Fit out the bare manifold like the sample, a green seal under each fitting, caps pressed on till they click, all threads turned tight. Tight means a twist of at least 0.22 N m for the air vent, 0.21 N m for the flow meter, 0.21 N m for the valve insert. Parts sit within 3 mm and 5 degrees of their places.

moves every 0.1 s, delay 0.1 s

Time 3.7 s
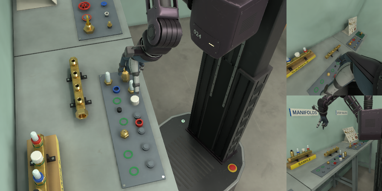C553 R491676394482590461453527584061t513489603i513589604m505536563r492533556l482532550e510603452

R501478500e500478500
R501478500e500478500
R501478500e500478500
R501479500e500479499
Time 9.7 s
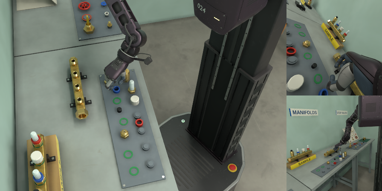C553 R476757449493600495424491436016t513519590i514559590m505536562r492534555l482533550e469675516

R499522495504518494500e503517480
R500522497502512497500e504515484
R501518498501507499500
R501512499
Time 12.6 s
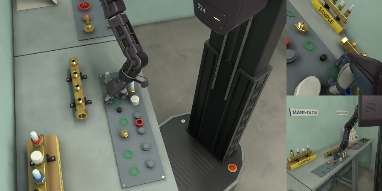C553 R476777448500600500410500456022t513515590i514563590m505536562r492534555l482533550e474689503

hold
hold
Rt501504501i500496502
hold
Ri500496501
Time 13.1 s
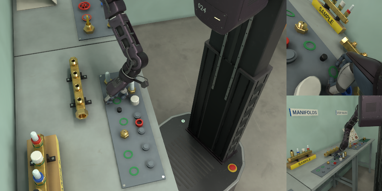C553 R476777448499600500410499456020t513517590i514562591m505536562r492534555l482533550e474689504

Rt501503500i501496501
Ri500496501
Rt500500501i500500501
Rt500501500i500498500m500500499
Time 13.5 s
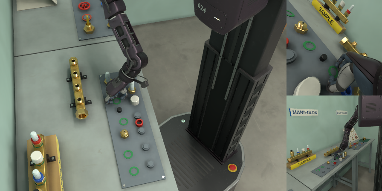C553 R476777448499600500410499456017t514519590i514560591m505536562r492534555l482533550e474689504

Rt500502500i500497500m500500498r500500498l501500498
Rm500500497
Rt500503500i500495500m500500497r500500497
Rm500500497l500500498
Rt501505499i501494499m500500497r500500498
hold
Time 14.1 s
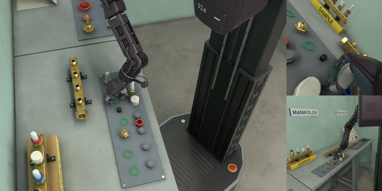C553 R476777448500600500410499456017t514519590i514560590m505537557r492534552l482533547e474689504

R502502500t500506499i501492499m500500498r500500498l500500498
R501498500i501492498r500501498
R499492502t500508498i501491498l500501499
R494483506t501509497i502490497e492486508
R487477512t501511496i502489496
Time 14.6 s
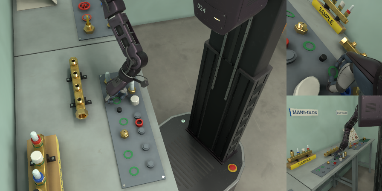C553 R475776448500600500410500456017t514519591i514559591m505537556r492534550l482534545e473688504

R477474519
R470473524500499500500t501512496i502488495
R465473529
R463475531t501514495i502487494m500501499r500501499l500500499e498464532
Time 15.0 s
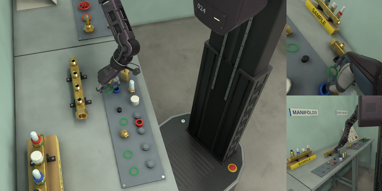C553 R466766455500600500410500456016t514519591i515559592m505537556r492535550l482534545e469677514

R460477533500499500500
R460479533t501515494i502486493
R460480533500499500500
R461481532t501517494i502485493m500500499r500500499l500500499
